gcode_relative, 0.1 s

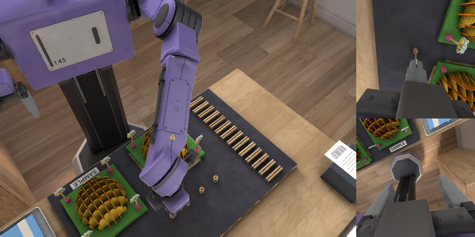R 340 -200 302, 0 0 -100, 0 -100 0, 94. L 621 58 123, -1 3 -100, -97 -23 0, 1. Base. Camera 847 -24 847, -51 24 -82, 44 90 -1

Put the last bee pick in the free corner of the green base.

T2 G91 G1 X-11.5 Y2.8 Z16.2 A0.0 B0.0 C0.0 S0.0
